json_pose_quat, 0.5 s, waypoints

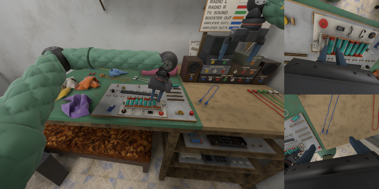R 728 -306 1087, 0 0 -100, 0 -100 0, 110. L 608 42 881, -2 18 -98, -13 98 18, 26. Base. Camera 149 17 1231, 80 17 -57, 21 -98 0
{"right": {"position": [0.728, -0.306, 1.087], "rotation": [0.000, 1.000, 0.000, -0.001], "gripper": 0.110}, "left": {"position": [0.608, 0.042, 0.881], "rotation": [0.005, 0.064, -0.994, -0.091], "gripper": 0.026}, "base": [0.000, 0.000, 0.000]}

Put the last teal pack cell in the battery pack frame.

{"right": {"position": [0.727, -0.307, 1.087]}, "left": {"position": [0.704, -0.012, 0.904], "rotation": [-0.016, 0.392, -0.918, -0.055]}}
